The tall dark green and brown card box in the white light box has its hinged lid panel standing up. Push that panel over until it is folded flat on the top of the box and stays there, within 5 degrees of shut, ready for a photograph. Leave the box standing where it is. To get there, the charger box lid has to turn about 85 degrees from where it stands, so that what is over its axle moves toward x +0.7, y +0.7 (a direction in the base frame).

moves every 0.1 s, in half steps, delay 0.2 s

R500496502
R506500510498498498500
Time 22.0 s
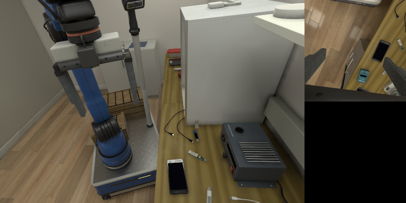C536 R463561335500600500598500522128

R516504520494494496500
R525510537490490492500
R533516553486486490500
R538520569484482486500
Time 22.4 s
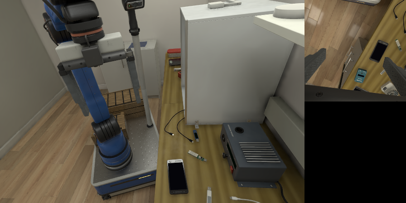C536 R465562337502600498597498525128

R544524581480478482500
R544526587478476479500
R544528589478476481500
R544528591480476482500
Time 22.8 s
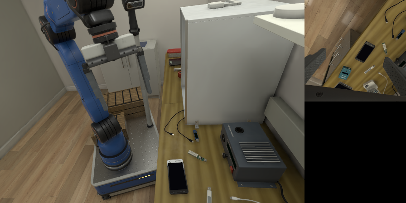C536 R473567352514598486592492539128

R542528593480476480500
R538526589480476480500
R536524581482478482500
R536520575484480484500
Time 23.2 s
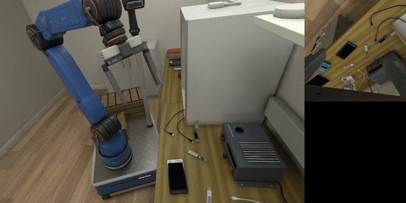C536 R481574371530592475583488555128

R534518573486480486500
R532518571486480486500
R534518569486482486500
R536518567486482486500
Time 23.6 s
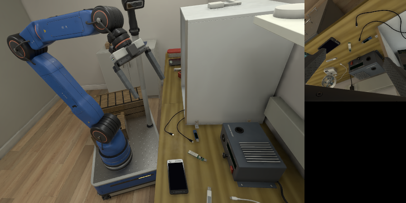C536 R488579386544584469572487568128

R536518565486482486500
R538518565486482488500
R544518567486482488500
R548518569484482486500
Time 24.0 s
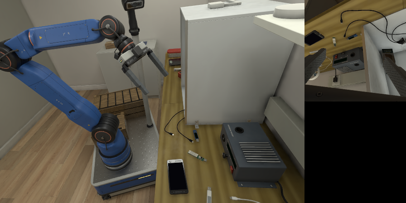C536 R495584400556576467562488578128

R558518569482478484500
R572518572482476484500
R578514564482478484500
R575508550484480486500
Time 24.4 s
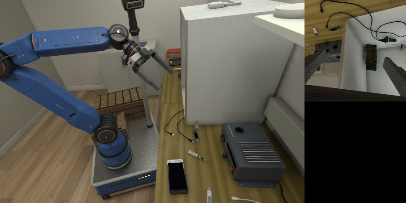C536 R505588414569565467549492587128

R565504532486482488500
R556500517488486490500
R542496509492490492500
R528496505494494494500
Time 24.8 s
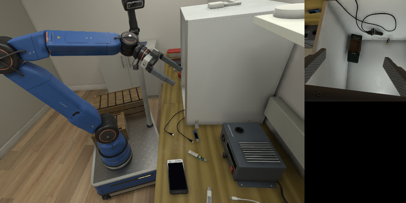C536 R520590423579554470536498593128

R514496502
R506498502
hold
hold
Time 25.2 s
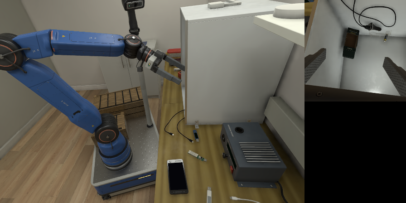C536 R525590424582550471533500594128

hold
hold
R502496502
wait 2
R520498494500502500471
R540498485500504500460
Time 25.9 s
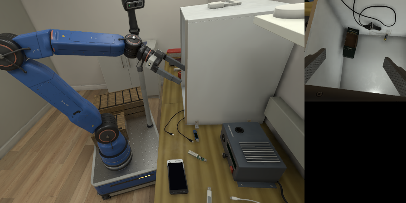C536 R525589424582550471533500594128

R561500475500506498460
R573500468500508498460
R585502462500510498460
R593502460500512498460
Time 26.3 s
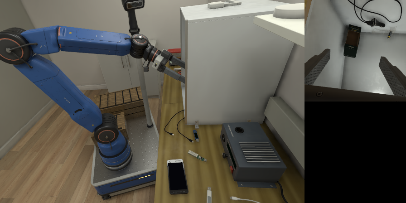C536 R535590420581550469536499593094

R595502458500512496460
R595502458500512496460
R593502458500512496500
R593504460498512496460
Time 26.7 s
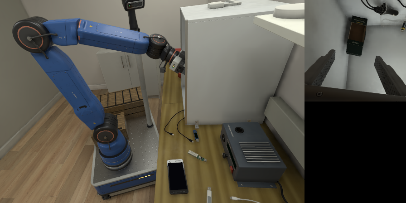C536 R555591411579549463543498590076

R593504460498512496460
R591504460500512498460
R579504464500512498464
R567502470500510496500
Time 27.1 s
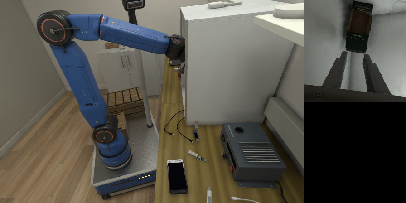C536 R575592403576548456551497586021

R553500477
R540500483498504498500
R526498489498504498500
R516498494
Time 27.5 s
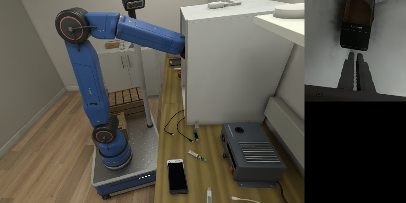C536 R589594397574547452556496583000

hold
R500496502
hold
hold
hold
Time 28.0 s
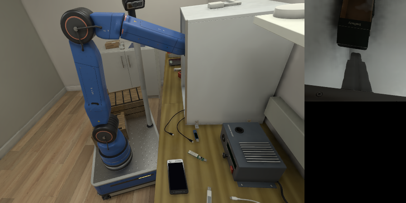C536 R592594395574546451557496582000

hold
hold
R496496502
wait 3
R494496502498500498500
R488498504494500494500
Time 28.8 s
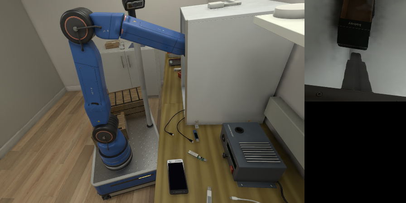C536 R592594395574546451557496582000

R486498508492500492500
R486500508494500492500
R490502506496500494500
R496504504498500496500
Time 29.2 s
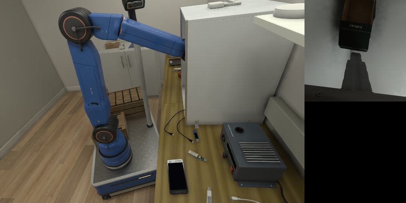C536 R589594396575541449557497582000

R500506502
R500504500
hold
hold
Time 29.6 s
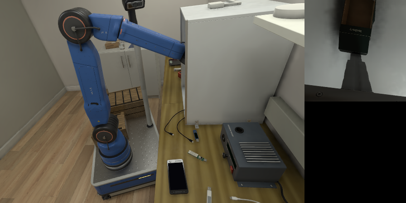C536 R589596397576539449557496582000

hold
R500502502
R502506502
R502506500
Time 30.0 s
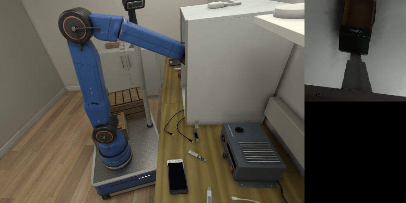C536 R589596396576539449557496582000

hold
R500500500
R502500500
R504500498
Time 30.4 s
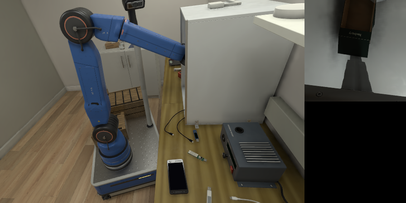C536 R589598396576539449557496582000

hold
R502496498
R504496498
hold
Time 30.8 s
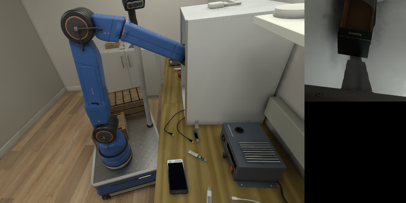C536 R590598396576539449557496582000

hold
hold
R506500498
R512504494
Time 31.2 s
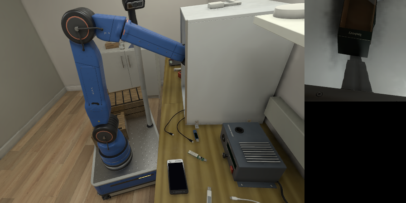C536 R591598395576539449557496582000

R516508492
R514510492
R512514492
R510516494
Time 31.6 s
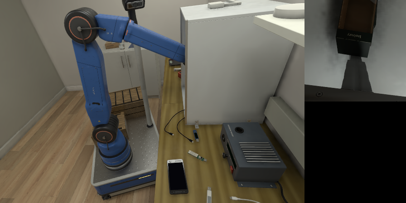C536 R593600394576539449557496582000

R508518498
R504516500
R502512500
R500508502
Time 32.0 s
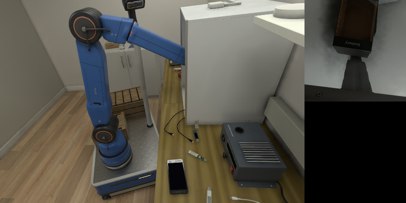C536 R596604393576539449557496582000

hold
R498498502
R496488502
R494478504
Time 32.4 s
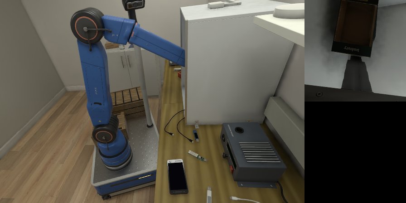C536 R596606393577539449557496582000

R482472510
R466474517498500500510
R443476529
R427478536500500500540
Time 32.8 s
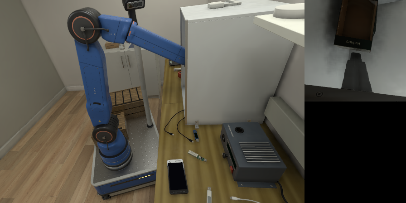C536 R593602394576539449557496582000

R415480540500500500540
R409484544500500500540
R405488544500500500540
R405490542500500502540
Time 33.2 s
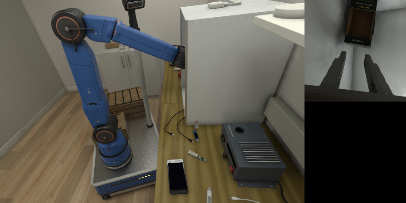C536 R577599401577538448557497582052

R415492538502500502540
R429494532502500500535
R449496525
R468496515
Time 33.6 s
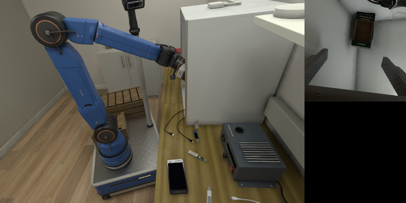C536 R558597409577538449557496582128

R484498510500500502500
hold
hold
hold
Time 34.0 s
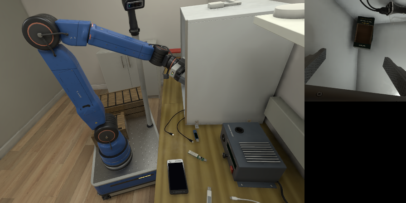C536 R552597412577539449557496582127

hold
hold
R502498502
hold
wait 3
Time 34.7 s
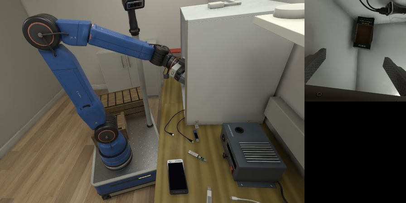C536 R552597412577539449557496582127

hold
hold
hold
hold
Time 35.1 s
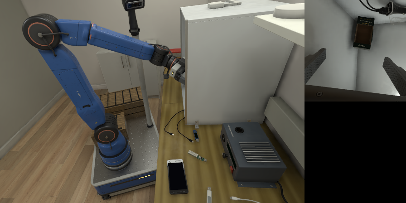C536 R552597412577539449557496582127

hold
hold
hold
hold
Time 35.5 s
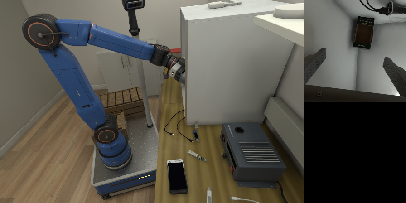C536 R552597412577539449557496582127

done
